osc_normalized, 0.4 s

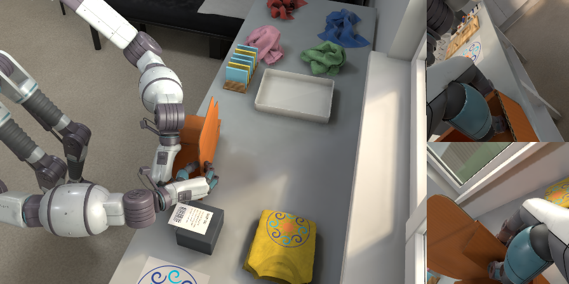R 798 -156 865, -9 93 -34, 100 9 -1, 12, tips 22 40 152, 30 71 153, 6 73 153. L 699 -202 755, 18 -1 -98, -9 100 -2, 4, tips 22 -44 153, 29 -68 154, 6 -69 154. Base. Camera 1067 -850 1830, -21 63 -75, 95 32 0

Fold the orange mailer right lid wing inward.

[0.000, 0.000, 0.000, 0.000, 0.000, 0.000, 0.80, -0.005, -0.035, 0.009, -0.005, 0.019, 0.006, 0.000, 0.000, 0.000, 0.000, 0.000, 0.000, 0.000, 0.000, 0.000, 1.00, 0.000, 0.000, 0.000, 0.000, 0.000, 0.000, 0.000, 0.000, 0.000, 0.000, 0.000, 0.000]
